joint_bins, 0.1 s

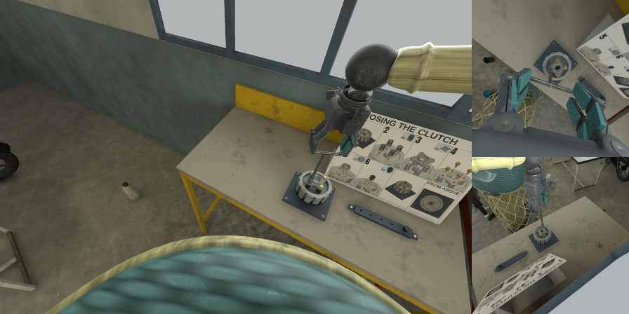R joints 128 53 59 130 -72 -77 -114, 554 -193 301, 1 0 -100, 4 -100 0, 76. Torso joints 736. Base. Camera 126 11 729, 63 10 -77, 16 -99 0

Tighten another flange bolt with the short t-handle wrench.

126 129 130 128 127 127 89 173 128 128 128 128
